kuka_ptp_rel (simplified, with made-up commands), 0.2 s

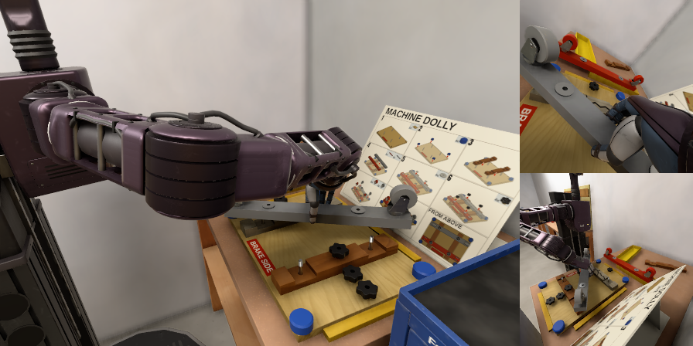R joints 86 72 -100 93 120 -52 -47, 467 -286 90, -8 7 -99, 56 83 1, 36, tips 12 16 104, 17 65 105, 3 64 106, -10 62 102, -24 61 92. Torso joints 647. Base. Camera 120 -725 435, 42 81 -41, 87 -49 -7

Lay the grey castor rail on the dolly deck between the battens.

PTP_REL {A1 -0.94, A2 -0.75, A3 1.28, A4 -1.37, A5 2.54, A6 -5.34, A7 -7.73}
GRIP(21.6)
